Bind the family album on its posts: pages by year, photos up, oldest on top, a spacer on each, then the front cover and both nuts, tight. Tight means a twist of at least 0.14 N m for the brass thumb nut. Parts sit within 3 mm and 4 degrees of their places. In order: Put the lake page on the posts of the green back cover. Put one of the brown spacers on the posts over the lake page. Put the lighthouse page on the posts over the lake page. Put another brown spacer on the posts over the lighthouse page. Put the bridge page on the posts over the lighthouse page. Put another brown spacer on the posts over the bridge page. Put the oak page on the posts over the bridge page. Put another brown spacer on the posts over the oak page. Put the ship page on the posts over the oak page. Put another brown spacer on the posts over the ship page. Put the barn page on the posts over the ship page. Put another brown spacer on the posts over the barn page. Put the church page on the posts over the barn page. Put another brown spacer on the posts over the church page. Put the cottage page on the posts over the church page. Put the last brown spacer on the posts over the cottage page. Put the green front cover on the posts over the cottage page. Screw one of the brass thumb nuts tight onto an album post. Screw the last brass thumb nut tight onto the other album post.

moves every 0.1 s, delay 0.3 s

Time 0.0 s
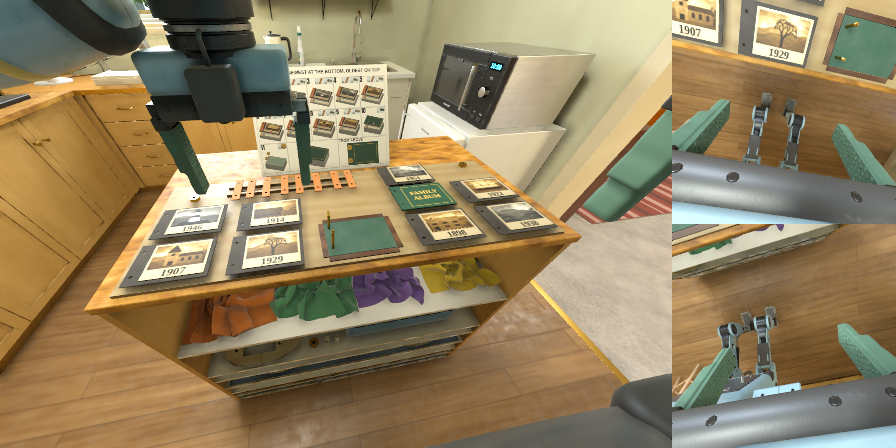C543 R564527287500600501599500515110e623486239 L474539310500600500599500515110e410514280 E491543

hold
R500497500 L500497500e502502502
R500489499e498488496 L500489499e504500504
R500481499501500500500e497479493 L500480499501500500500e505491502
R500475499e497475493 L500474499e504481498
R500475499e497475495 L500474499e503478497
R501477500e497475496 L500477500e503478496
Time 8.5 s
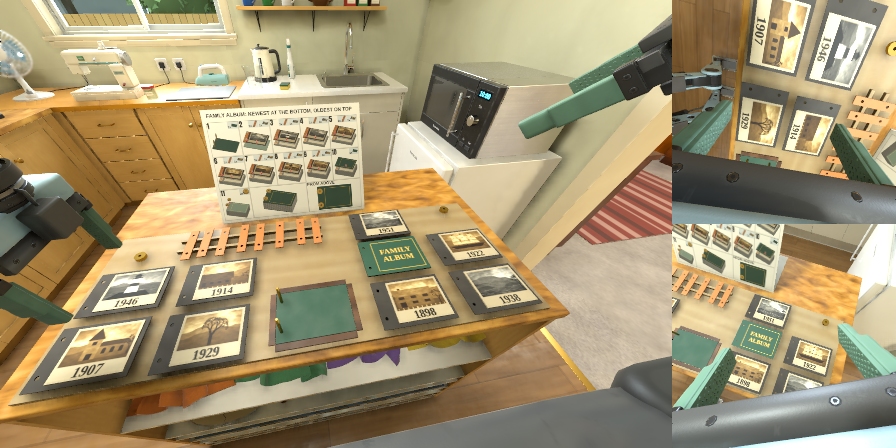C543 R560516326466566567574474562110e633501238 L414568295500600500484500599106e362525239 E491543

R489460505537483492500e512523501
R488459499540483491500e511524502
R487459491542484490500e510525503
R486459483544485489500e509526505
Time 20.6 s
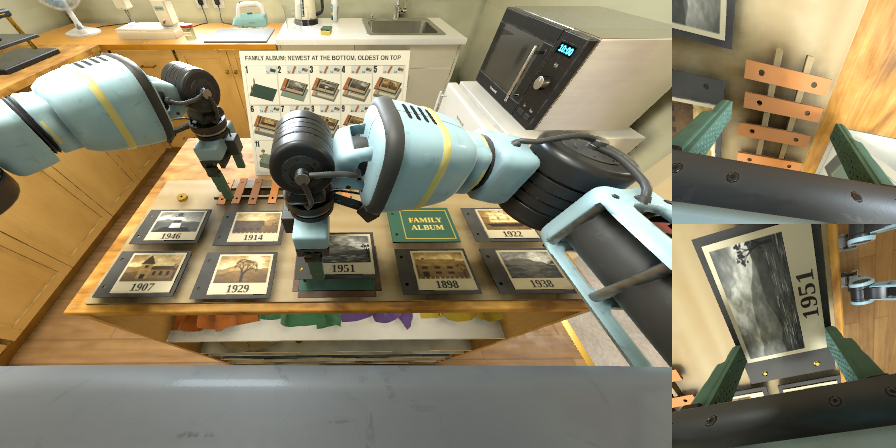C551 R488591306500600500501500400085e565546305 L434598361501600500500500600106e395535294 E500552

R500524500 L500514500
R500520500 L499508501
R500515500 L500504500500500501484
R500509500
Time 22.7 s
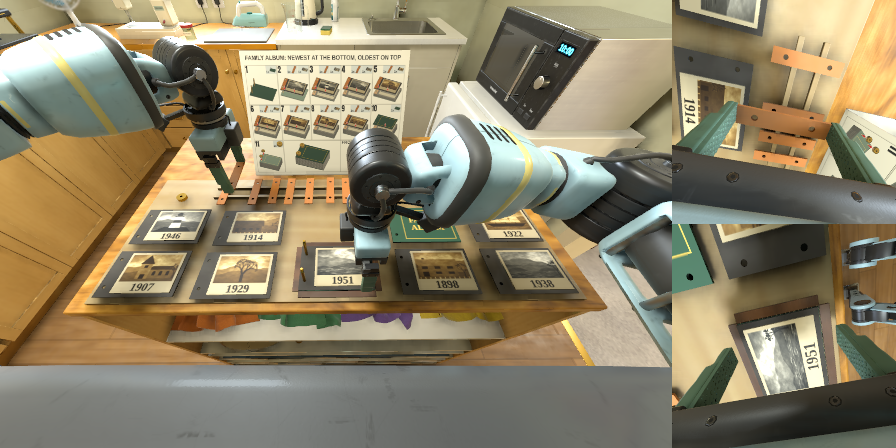C551 R519595305500600500501500400106e596549297 L445588348499600501500499600095e392529292 E500552

R555499498 L537503457e508492503
R556499498 L537503457
R555500498 L537502458
R555500498499500500500 L537502458
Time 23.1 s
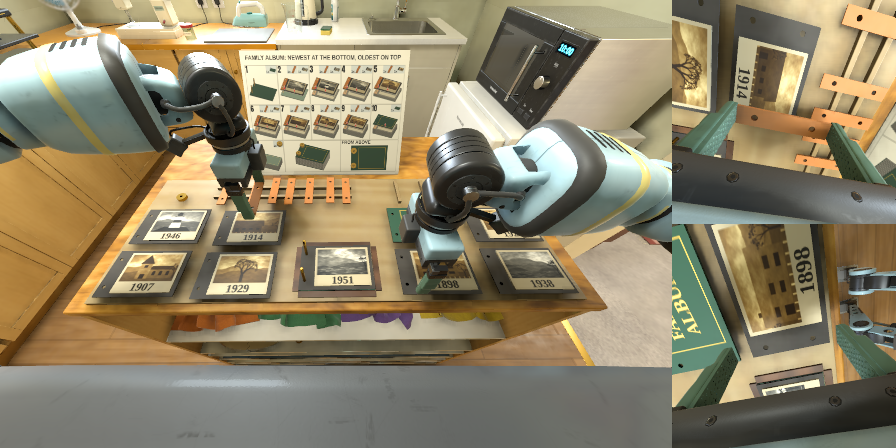C551 R540595305500600500501500400106e617547283 L458589332500600501499499600095e394526292 E500552

R554499498 L536502459
R545499498 L530502466
R533499498 L522501475
R517500499500500500500 L511501487
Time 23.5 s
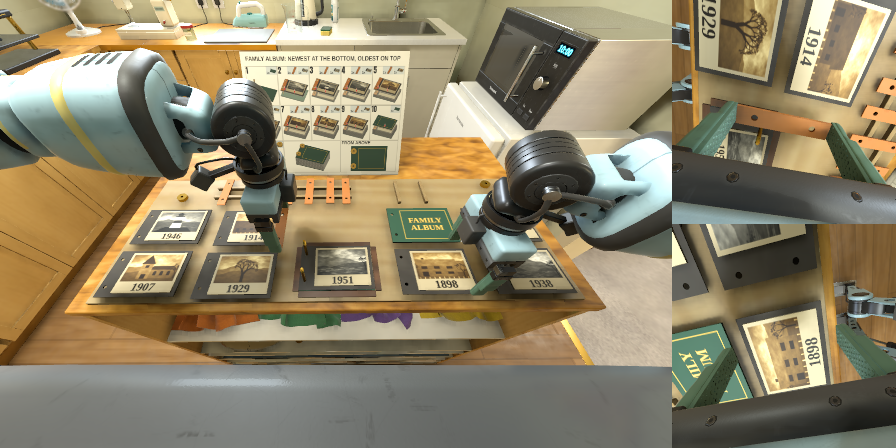C551 R564595305500600500501500400106e633547264 L474590314500600500499500600095e401525296 E500552

hold
hold
hold
L500505501
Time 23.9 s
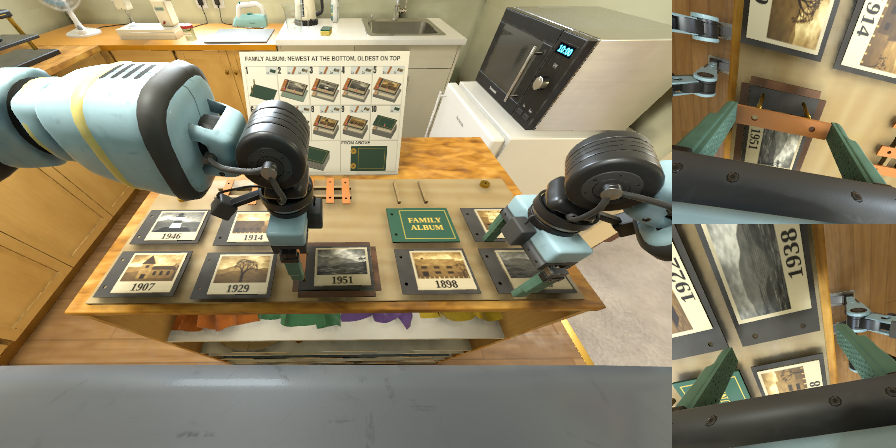C551 R576595304500600500501500400106e637546256 L482591305500600500499500600095e406525298 E500552

L499510501e499501500
L499511501
R500500501 L500507501
L500505500
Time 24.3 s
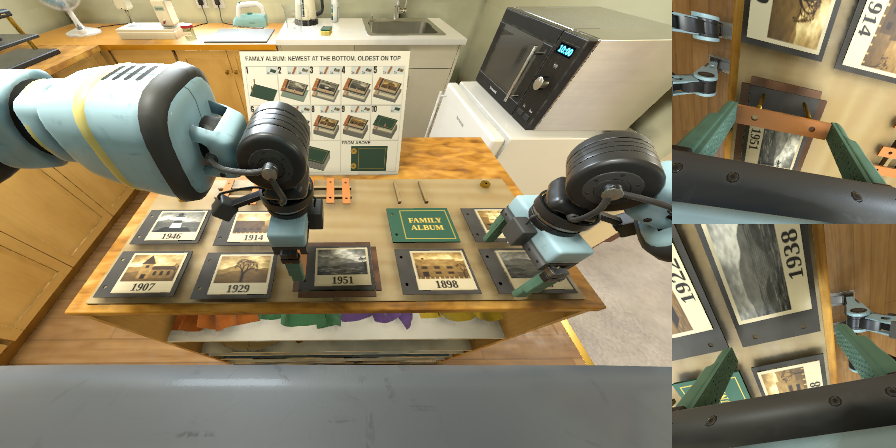C551 R576595304500600500501500400106e637546257 L482593305500600500499500600095e406526298 E500552

hold
hold
hold
L500512500
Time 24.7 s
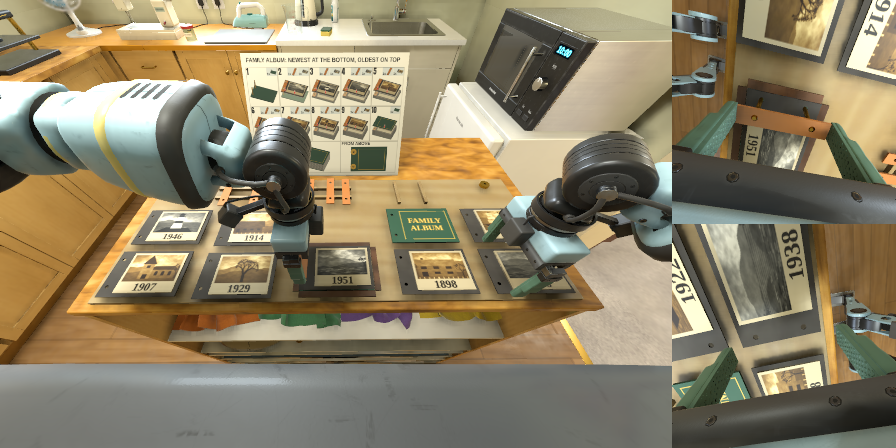C551 R576596305500600500501500400106e637546257 L482596306500600500499500600095e406527298 E500552

L500524500
L500527500
L499523501
L499515501
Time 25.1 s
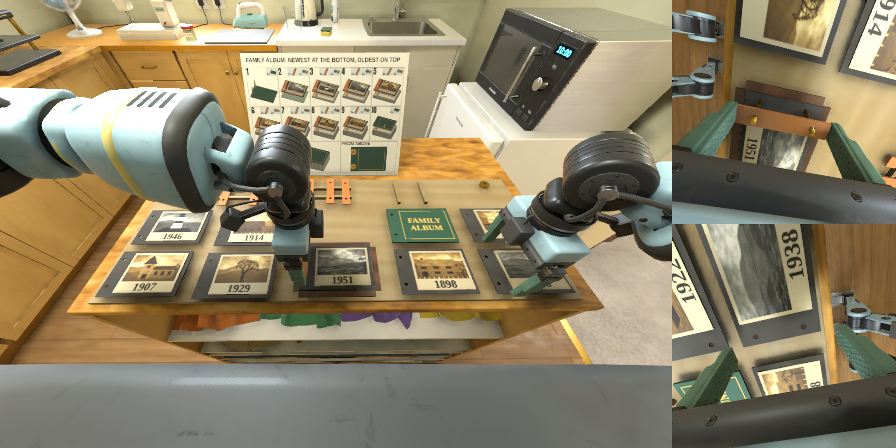C551 R576596305500600500501500400106e637546257 L482601306500600500500500600095e407530299 E500552

L499506500500500500514
L500502500500500500511
hold
L500500500
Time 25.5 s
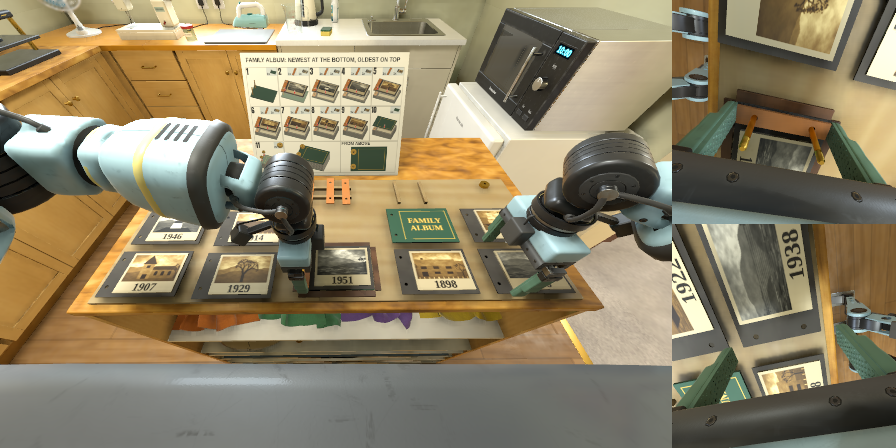C551 R576596305500600500501500400106e637546257 L482607306500600500500500600105e407534299 E500552

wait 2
L498490500
L494481501
L484481504
L473487508
